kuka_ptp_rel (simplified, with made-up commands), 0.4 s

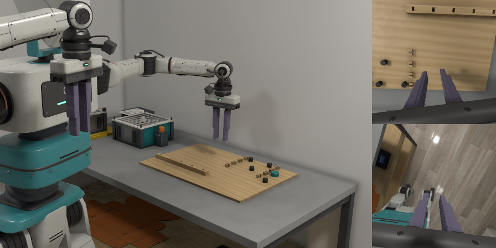R joints 137 44 -98 113 -50 100 -110, 329 -174 1189, 0 0 -100, 0 -100 0, 26. L joints 79 95 -81 81 -89 89 -110, 329 642 951, -1 -1 -100, -99 10 1, 31. Torso joints 391. Base. Camera 1068 -1042 1521, -45 85 -27, 88 47 2

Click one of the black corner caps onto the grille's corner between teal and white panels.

L: PTP_REL {A1 -0.78, A2 -17.94, A3 2.09, A4 -13.64, A5 -3.61, A6 0.54, A7 -5.19}
